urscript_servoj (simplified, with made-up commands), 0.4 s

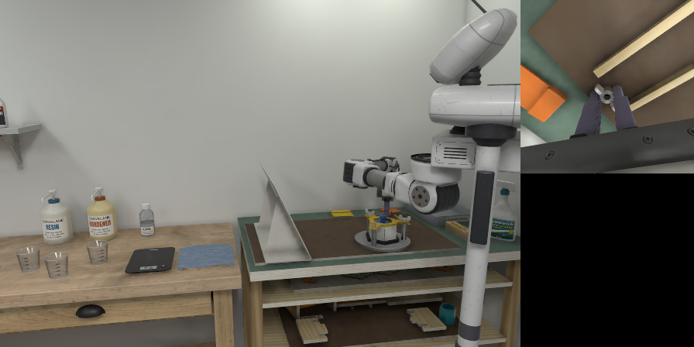R joints 31 90 95 70 -92 -85 65, 501 -573 851, 0 0 -100, -25 97 0, 17. Torso joints 629. Base. Camera 89 1214 1416, 50 -84 -21, -86 -51 -3
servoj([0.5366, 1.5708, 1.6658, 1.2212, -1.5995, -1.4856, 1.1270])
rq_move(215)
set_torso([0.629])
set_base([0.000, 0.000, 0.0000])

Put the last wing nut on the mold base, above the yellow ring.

servoj([0.4791, 1.6093, 1.6272, 1.3164, -1.6189, -1.5297, 0.9552])
rq_move(229)
